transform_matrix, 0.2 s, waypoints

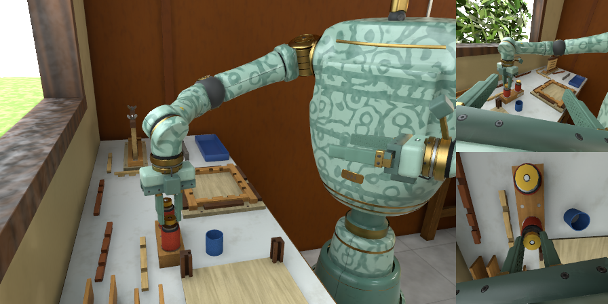R 568 -211 114, 0 0 -100, -94 33 0, 27. L 387 92 326, 19 -98 -7, -98 -19 -9, 110. Base. Camera 937 361 527, -64 -68 -36, -73 68 2
right matrix: -0.332 -0.943 0.002 0.568 -0.943 0.332 -0.001 -0.211 0.000 -0.002 -1.000 0.114; gripper: 0.027
left matrix: -0.077 -0.978 0.194 0.387 -0.086 -0.187 -0.979 0.092 0.993 -0.093 -0.070 0.326; gripper: 0.110
base: 0.000 0.000 0.000

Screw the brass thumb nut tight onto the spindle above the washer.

right matrix: -0.725 -0.689 0.000 0.568 -0.689 0.725 0.004 -0.210 -0.003 0.003 -1.000 0.110; gripper: 0.001
left matrix: -0.077 -0.978 0.194 0.388 -0.086 -0.187 -0.979 0.092 0.993 -0.092 -0.070 0.326
